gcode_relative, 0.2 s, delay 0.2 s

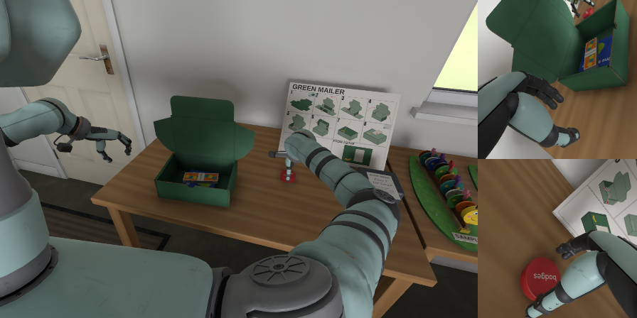R 701 -310 792, 0 0 -100, 99 -14 0, 80, tips 12 -7 104, 18 86 105, 3 85 105. L 549 232 904, 14 -6 -99, -69 71 -14, 40, tips 13 -13 104, 18 -65 105, 4 -65 105. Base. Camera 10 -191 1323, 81 8 -58, 12 -99 3

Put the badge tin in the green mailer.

T1 G91 G1 X0.2 Y-0.2 Z-3.7 A0.0 B0.0 C0.0 S79.6
T2 G91 G1 X0.0 Y0.0 Z0.0 A0.0 B0.0 C0.0 S40.1
